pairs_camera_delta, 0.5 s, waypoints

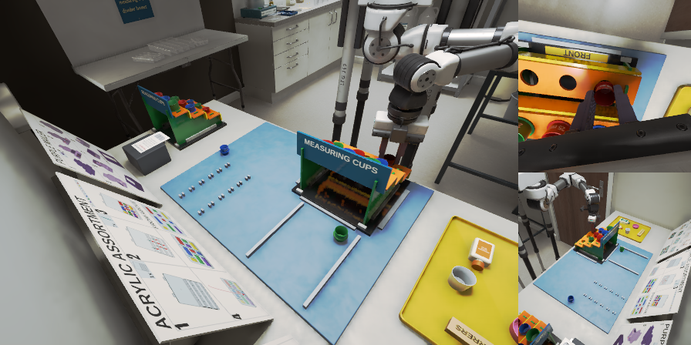R 346 -40 677, 9 75 66, 92 19 -35, 28. Base. Camera 554, -9 -75 -66

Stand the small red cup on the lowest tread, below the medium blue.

position x=+1 y=+10 z=+9 grip=-3 | base forward=+0 left=+0 turn_left=+0.0
